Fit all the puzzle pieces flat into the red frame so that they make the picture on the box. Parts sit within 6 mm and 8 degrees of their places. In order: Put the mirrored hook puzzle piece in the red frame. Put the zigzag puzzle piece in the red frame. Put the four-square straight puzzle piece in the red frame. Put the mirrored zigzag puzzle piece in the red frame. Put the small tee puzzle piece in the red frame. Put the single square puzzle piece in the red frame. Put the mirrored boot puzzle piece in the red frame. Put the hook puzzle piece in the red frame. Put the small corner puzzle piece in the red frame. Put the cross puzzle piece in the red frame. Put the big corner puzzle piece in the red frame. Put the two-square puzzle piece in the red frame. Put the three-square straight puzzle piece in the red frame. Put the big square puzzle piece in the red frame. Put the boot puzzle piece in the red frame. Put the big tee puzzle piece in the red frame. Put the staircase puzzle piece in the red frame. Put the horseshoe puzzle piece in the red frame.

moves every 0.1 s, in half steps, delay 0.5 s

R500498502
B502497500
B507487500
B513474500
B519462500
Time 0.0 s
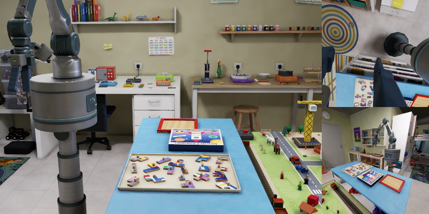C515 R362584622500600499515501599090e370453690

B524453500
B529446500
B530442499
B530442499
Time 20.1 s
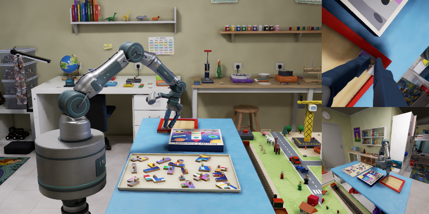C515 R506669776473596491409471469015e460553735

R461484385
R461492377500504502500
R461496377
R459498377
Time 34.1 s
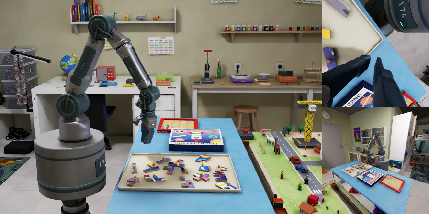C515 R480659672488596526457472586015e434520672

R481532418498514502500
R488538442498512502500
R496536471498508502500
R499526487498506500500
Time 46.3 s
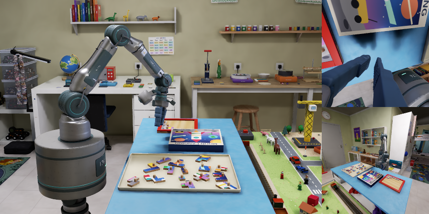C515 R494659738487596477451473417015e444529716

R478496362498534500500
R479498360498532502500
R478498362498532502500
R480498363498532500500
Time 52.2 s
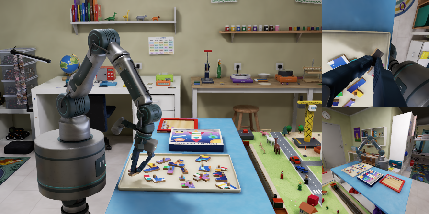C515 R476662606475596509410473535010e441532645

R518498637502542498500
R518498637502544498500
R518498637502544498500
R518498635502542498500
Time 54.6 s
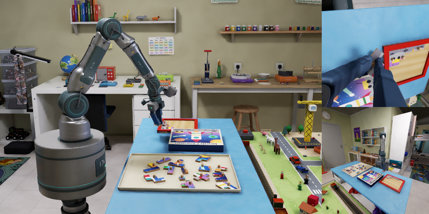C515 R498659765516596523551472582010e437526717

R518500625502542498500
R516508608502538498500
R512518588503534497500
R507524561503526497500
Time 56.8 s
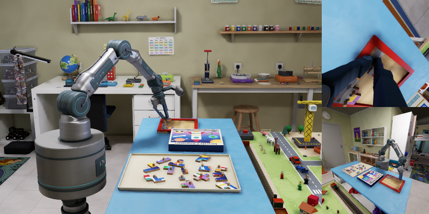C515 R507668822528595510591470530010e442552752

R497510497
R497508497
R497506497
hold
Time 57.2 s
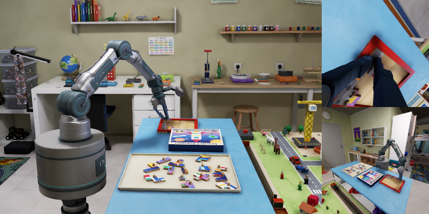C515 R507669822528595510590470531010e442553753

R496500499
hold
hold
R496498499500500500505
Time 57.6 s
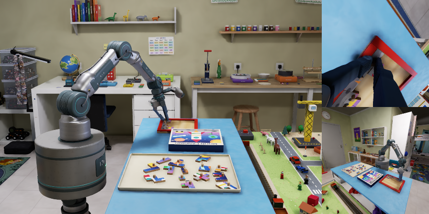C515 R506672822528595510590470531010e442554753

hold
hold
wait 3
R496496499
R496490499
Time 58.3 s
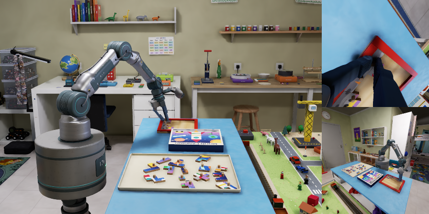C515 R507672822529595510590470531015e442554753

R498480500
R499468496
R501458486
R502452472
R505452446
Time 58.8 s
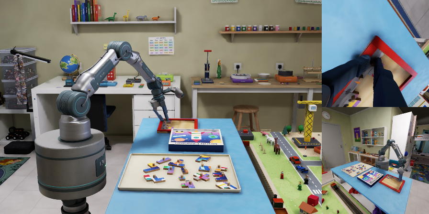C515 R506672822528595510590470531015e442554753

R507458420
R509472391
R513484374500498500500
R514494366
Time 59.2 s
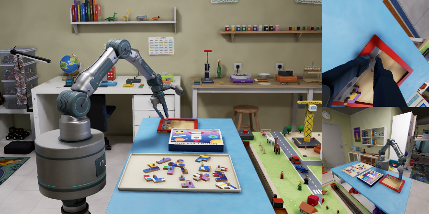C515 R507664820528595510590470531015e441549750

R512496366498498502500
R512498368
R512496368
R512496366
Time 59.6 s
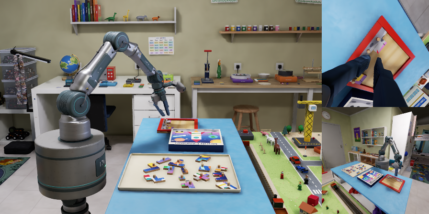C515 R509659800529595510590470531015e440539738

R512496366
R514498366500498500500
R514498368
R514498366498498502500
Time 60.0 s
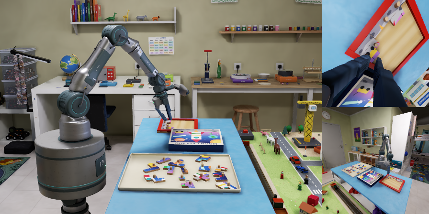C515 R512659773528596510590470532015e441531724

R512496368
R512498366
R514496366
R514496366
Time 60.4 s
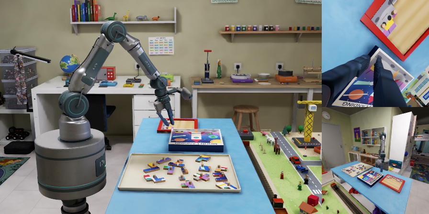C515 R516659746528595511590470533015e442526710

R514498366498498500500
R512500366
R514500366
R514498368498500502500
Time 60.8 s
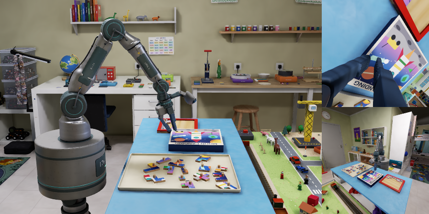C515 R519659720527596511590471534015e443524698

R514498368
R514498368498498502500
R514498366
R514498366
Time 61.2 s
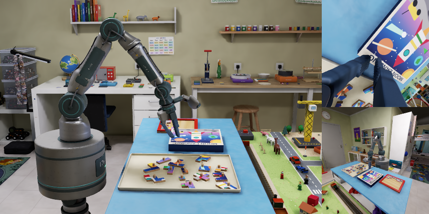C515 R522659693527596511589471535015e444524686

R516498368498500500500
R516500368
R516500368498498500500
R514498368
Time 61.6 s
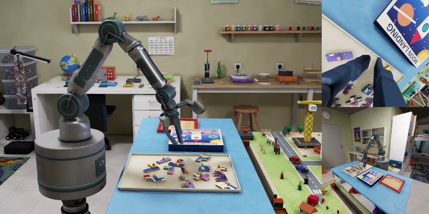C515 R526659666526596511589472536015e446526673

R513498370
R513498370498500500500
R515500372
R513508380498498500500
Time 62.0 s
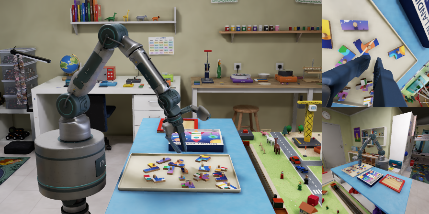C515 R529659639526596511589472537015e449531660

R512518394
R509528420
R506534444
R502532472
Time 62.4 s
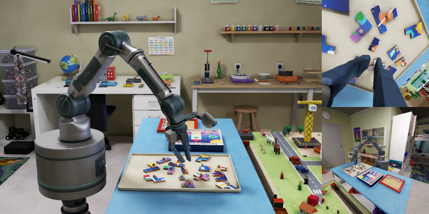C515 R532659612526596511588472537015e452539647

R501524488498500500500
R498510498
R498502502
hold
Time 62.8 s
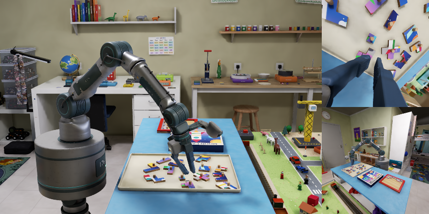C515 R534664594525596511588472538015e456549636

hold
hold
hold
R499498506
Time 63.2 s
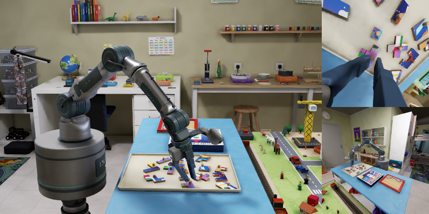C515 R535668592525596510588472539015e457552634

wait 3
R497502503
R497508505502500500500
R496514507
R499516504
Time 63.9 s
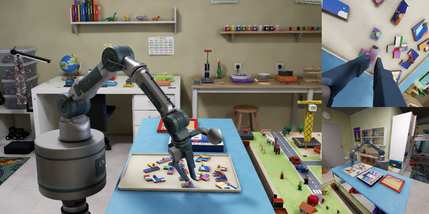C515 R535668593525596510588473539015e457551635

R498514502
R498510502
R496506501
R498504502
hold
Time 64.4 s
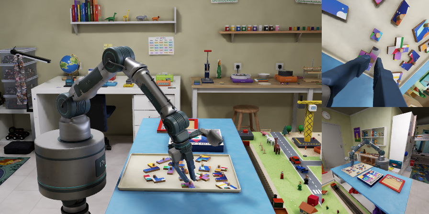C515 R534671594525596511588472538015e458553634

hold
hold
hold
R499498504500500500494
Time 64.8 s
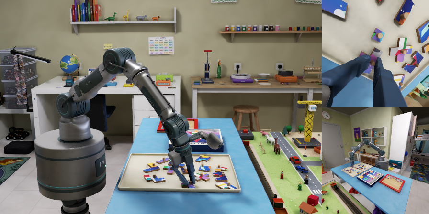C515 R534673593525596511588472538015e458554633

hold
hold
R498498502
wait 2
R498494502
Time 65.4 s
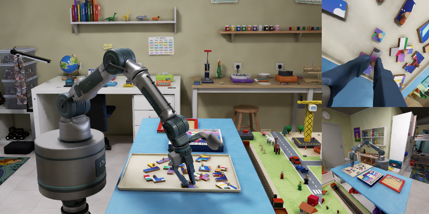C515 R534673594525596511588472538010e458554634

R498486502
R498474502
R499462504
R499452514498496500500
R498448528500492500500
R494450558500488500500
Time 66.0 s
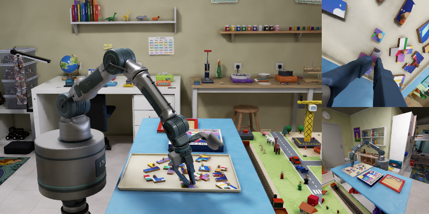C515 R534673594525596511588472538010e458554634

R492458584500484500500
R492470615500482500500
R490484633502480500500
R490494641502478500500
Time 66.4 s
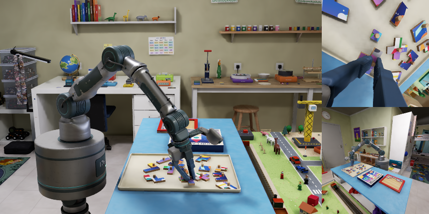C515 R534666595525596511588472540010e456549637

R488496641502478500500
R488498641500478500500
R488496641502478500500
R490496641502476500500
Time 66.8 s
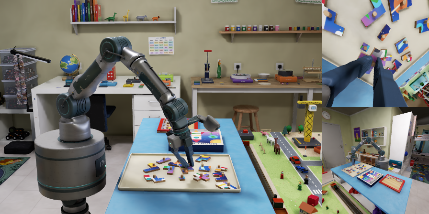C515 R533659613524596514583472549010e453539648

R489496639502476500500
R488498641502478500500
R488498641502478500500
R490498641502478500500
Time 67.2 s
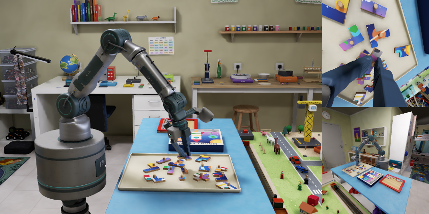C515 R531659641521596517574473561010e452533661

R491496639502478498500
R489498639502478498500
R489496639502478498500
R489498639502478500500
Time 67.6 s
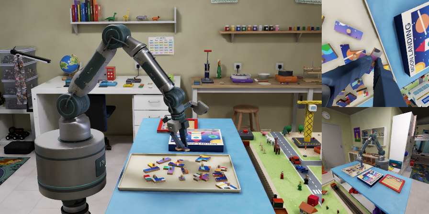C515 R529659669518596521564473572010e451530673

R491496637502478500500
R491498637502478500500
R491496639502478498500
R489498639502478498500
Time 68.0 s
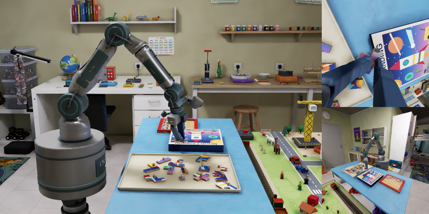C515 R527659698515596523552472581010e451528686

R491496637504478501500
R491498637504478501500
R491498637502478498500
R489496639502478498500
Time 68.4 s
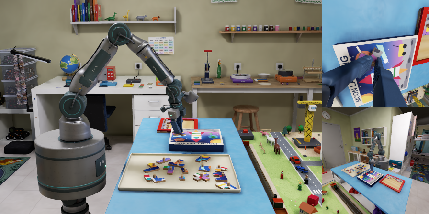C515 R525659726511596525539473588010e452530698

R491496637502478500500
R491498637502478500500
R491498637504478499500
R491496637504478499500
